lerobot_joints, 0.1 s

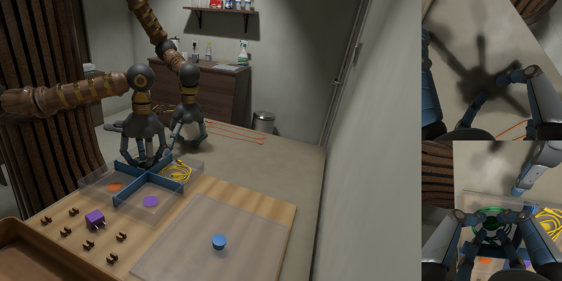R joints 76 9 -113 109 9 -105 74, 452 -31 30, -1 0 -100, 82 -57 -1, 38, tips 0 -29 179, 29 -1 179, 0 29 178, -30 0 179. L joints 76 37 -116 109 32 -91 46, 482 201 9, 0 0 -100, -100 -1 0, 33, tips 0 27 162, 146 0 157, 0 -26 163, -146 0 157. Torso joints 513. Base. Camera 950 -591 483, -37 81 -45, 89 44 7
{"right_j1.pos": 76.3, "right_j2.pos": 8.8, "right_j3.pos": -112.6, "right_j4.pos": 108.6, "right_j5.pos": 8.6, "right_j6.pos": -105.4, "right_j7.pos": 73.5, "right_grip.pos": 20, "right_thumb_x.pos": 0.0, "right_thumb_y.pos": -29.4, "right_thumb_z.pos": 179.3, "right_index_x.pos": 28.8, "right_index_y.pos": -0.8, "right_index_z.pos": 178.9, "right_middle_x.pos": -0.5, "right_middle_y.pos": 28.6, "right_middle_z.pos": 178.4, "right_ring_x.pos": -29.8, "right_ring_y.pos": -0.3, "right_ring_z.pos": 179.1, "left_j1.pos": 76.5, "left_j2.pos": 36.9, "left_j3.pos": -116.3, "left_j4.pos": 109.3, "left_j5.pos": 32.4, "left_j6.pos": -90.9, "left_j7.pos": 46.4, "left_grip.pos": 17, "left_thumb_x.pos": 0.0, "left_thumb_y.pos": 26.7, "left_thumb_z.pos": 162.4, "left_index_x.pos": 145.6, "left_index_y.pos": -0.3, "left_index_z.pos": 157.1, "left_middle_x.pos": 0.2, "left_middle_y.pos": -26.4, "left_middle_z.pos": 162.9, "left_ring_x.pos": -146.0, "left_ring_y.pos": 0.1, "left_ring_z.pos": 157.4, "t1.pos": 512.8, "forward.pos": 0.0, "left.pos": 0.0, "turn_left.pos": 0.0}

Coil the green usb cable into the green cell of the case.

{"right_j1.pos": 81.6, "right_j2.pos": 7.1, "right_j3.pos": -116.5, "right_j4.pos": 108.2, "right_j5.pos": 6.4, "right_j6.pos": -105.4, "right_j7.pos": 96.5, "right_grip.pos": 21, "right_thumb_x.pos": 0.0, "right_thumb_y.pos": -31.2, "right_thumb_z.pos": 179.8, "right_index_x.pos": 30.8, "right_index_y.pos": 1.2, "right_index_z.pos": 179.9, "right_middle_x.pos": -0.6, "right_middle_y.pos": 29.3, "right_middle_z.pos": 178.7, "right_ring_x.pos": -31.0, "right_ring_y.pos": -2.0, "right_ring_z.pos": 179.6, "left_j1.pos": 76.5, "left_j2.pos": 36.9, "left_j3.pos": -116.3, "left_j4.pos": 109.3, "left_j5.pos": 32.4, "left_j6.pos": -90.9, "left_j7.pos": 46.4, "left_grip.pos": 17, "left_thumb_x.pos": 0.0, "left_thumb_y.pos": 26.0, "left_thumb_z.pos": 162.6, "left_index_x.pos": 145.3, "left_index_y.pos": -0.2, "left_index_z.pos": 157.3, "left_middle_x.pos": 0.2, "left_middle_y.pos": -26.5, "left_middle_z.pos": 162.8, "left_ring_x.pos": -145.5, "left_ring_y.pos": -0.1, "left_ring_z.pos": 158.1, "t1.pos": 513.1, "forward.pos": 0.0, "left.pos": 0.0, "turn_left.pos": 0.0}
